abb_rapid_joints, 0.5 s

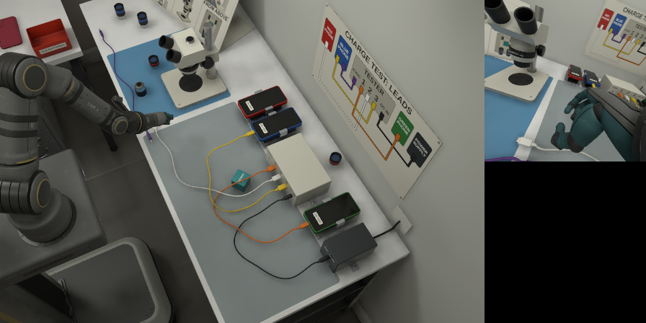R joints -60 39 -26 128 13 -25 54, 437 230 90, 13 41 -90, 97 -25 3, 11, tips 14 23 91, 15 56 92, 5 36 62. Torso joints 586. Base. Camera 309 -638 1300, 22 45 -87, 90 -43 0
MoveAbsJ [-59.7,39.0,-25.5,128.3,13.1,-25.5,53.7], vmax, fine, tool0;
g_MoveTo 11.3;
Set_thumb [14.2,22.6,90.6];
Set_index [14.6,56.5,91.8];
Set_middle [5.4,36.4,62.0];
Set_torso [585.7];
Set_base [0.0,0.0,0.0];

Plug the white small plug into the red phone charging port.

MoveAbsJ [-53.0,46.8,-18.4,125.7,3.1,-34.4,56.0], vmax, fine, tool0;
g_MoveTo 11.2;
Set_thumb [14.2,22.4,90.6];
Set_middle [5.4,36.6,61.8];
Set_base [-0.1,0.0,0.0];
